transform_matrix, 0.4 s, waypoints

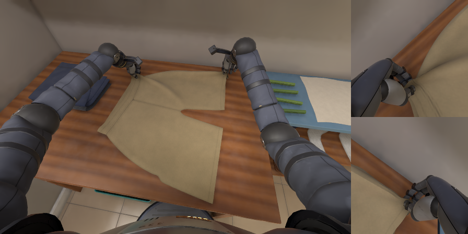R 720 -247 56, 3 -1 -100, 98 -19 4, 0, tips 19 49 120, 24 61 126, 4 55 124, -12 54 122, -27 56 109. L 731 189 28, 3 0 -100, -96 28 -3, 0, tips 17 -45 121, 20 -61 125, 4 -60 124, -12 -55 122, -28 -57 109. Base. Camera 122 -1 547, 57 -1 -82, -1 -100 0
right matrix: 0.190 0.981 0.033 0.720 0.982 -0.189 -0.014 -0.247 -0.008 0.035 -0.999 0.056; gripper: 0.000; thumb: 0.019 0.049 0.120; index: 0.024 0.061 0.126; middle: 0.004 0.055 0.124; ring: -0.012 0.054 0.122; little: -0.027 0.056 0.109
left matrix: -0.277 -0.960 0.032 0.731 -0.961 0.277 -0.003 0.189 -0.006 -0.031 -0.999 0.028; gripper: 0.000; thumb: 0.017 -0.045 0.121; index: 0.020 -0.061 0.125; middle: 0.004 -0.060 0.124; ring: -0.012 -0.055 0.122; little: -0.028 -0.057 0.109
base: 0.000 0.000 0.000

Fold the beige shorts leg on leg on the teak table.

right matrix: 0.215 0.975 0.060 0.689 0.977 -0.214 -0.015 -0.236 -0.002 0.062 -0.998 0.102; thumb: 0.019 0.071 0.107; index: 0.020 0.039 0.117; middle: 0.005 0.049 0.121; ring: -0.012 0.053 0.122; little: -0.027 0.055 0.109
left matrix: -0.285 -0.957 0.064 0.723 -0.959 0.284 -0.021 0.192 0.002 -0.067 -0.998 0.047; thumb: 0.020 -0.071 0.107; index: 0.020 -0.040 0.117; middle: 0.005 -0.050 0.121; little: -0.028 -0.056 0.109
